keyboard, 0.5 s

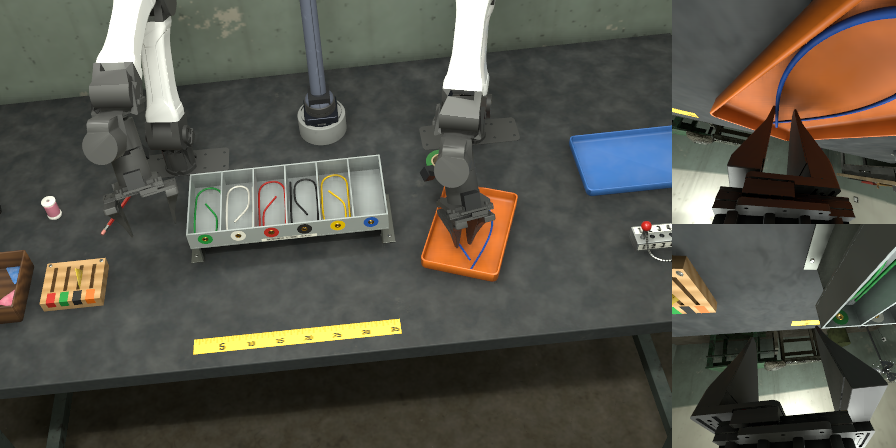R -416 1105 958, 19 83 -53, 94 0 33, 75. L 134 1207 969, 12 85 -51, 96 3 28, 22. Camera 1225, -6 76 65, 100 8 0

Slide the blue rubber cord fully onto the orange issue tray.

L> d1 r57 w11 i1
